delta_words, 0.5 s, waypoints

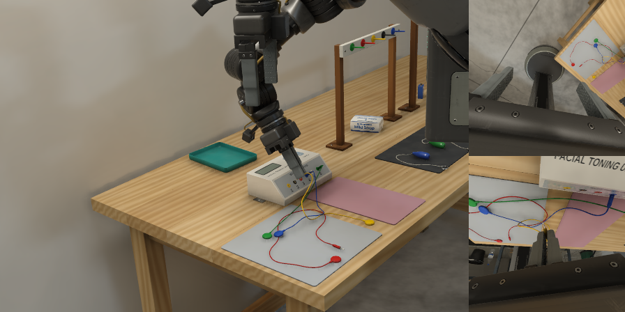R 104 621 1390, 42 86 -29, 39 11 91, 4. L 21 286 982, 0 100 0, 28 0 96, 110. Camera 713, -3 38 93, 100 8 0

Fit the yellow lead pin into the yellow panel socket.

R left 5 down 9 away 35 tipnear 4 cw 25 tipright 4 close 4 L right 0
